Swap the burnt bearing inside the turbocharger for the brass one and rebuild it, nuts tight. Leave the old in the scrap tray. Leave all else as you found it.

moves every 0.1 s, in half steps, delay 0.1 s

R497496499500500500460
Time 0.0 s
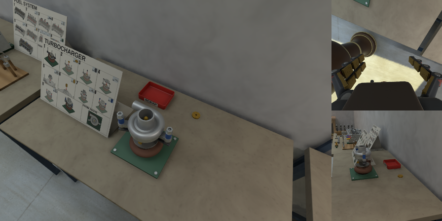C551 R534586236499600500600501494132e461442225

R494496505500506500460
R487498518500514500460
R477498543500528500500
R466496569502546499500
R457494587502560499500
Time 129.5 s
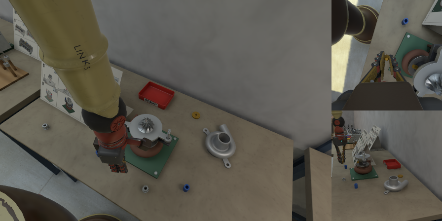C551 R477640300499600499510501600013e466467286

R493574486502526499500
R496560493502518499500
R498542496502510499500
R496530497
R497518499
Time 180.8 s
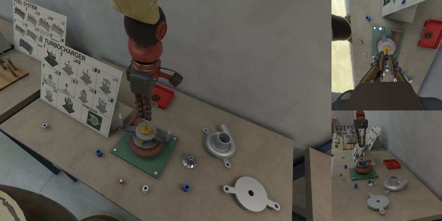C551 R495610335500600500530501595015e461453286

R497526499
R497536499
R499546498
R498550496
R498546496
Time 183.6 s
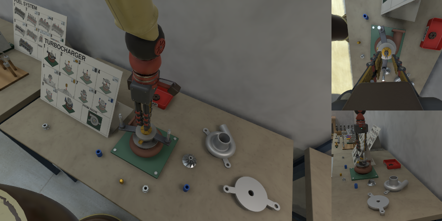C551 R495615335500600500530500595032e464458290

R548452476500500500540
R577474461498500501540
R595496454498500501540
R602510453500500500540
R600522449499500498540
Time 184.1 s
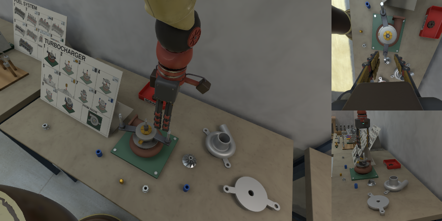C551 R510606328500600500530500595048e468453281

R598526450499500498540
R595532449499500498540
R595534452499500498540
R595538452498498496540
R595542452500498496539
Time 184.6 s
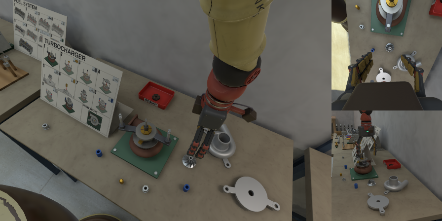C551 R539616314499600500530500596097e486462277

R593544453
R591546454
R591548454499500498500
R590550457
R588554457
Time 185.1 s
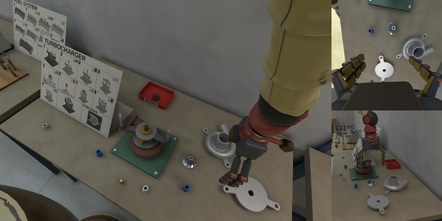C551 R565628303499600500529500596132e503477273

R586556457
R583560456
R582562458
R568560466
R553554473
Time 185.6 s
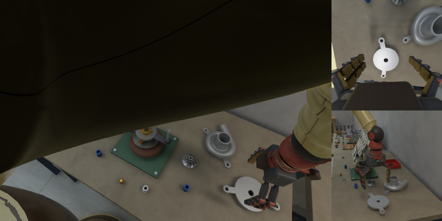C551 R588645292498600500529501596131e518497267

R534542483
R520530490500498496500
R507518496
R501512497
R501506497
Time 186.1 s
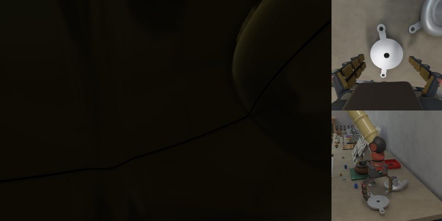C551 R595654289499600500528500596131e523510265

R499504498
hold
R497498499
hold
hold
R496506497
